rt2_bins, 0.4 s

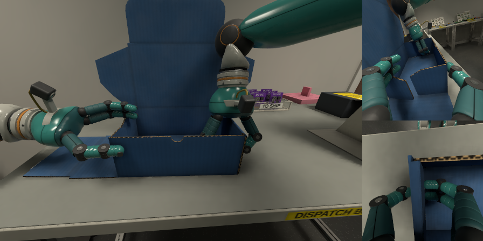R 444 -105 864, -28 -1 -96, -3 100 0, 6, tips 0 -14 126, 12 9 128, -12 10 126. L 443 113 934, 7 -99 -9, -97 -4 -25, 92, tips 0 56 145, 12 -52 147, -12 -55 146. Base. Head 0 25. Camera 197 0 1065, 91 0 -42, 0 -100 0

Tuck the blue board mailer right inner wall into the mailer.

0 128 129 124 128 128 128 255 128 130 127 128 127 128 128 125 127 128 128 128 128 128 128 73 128 128 128 128 128 128 128 128 128 128 128 128 128 128
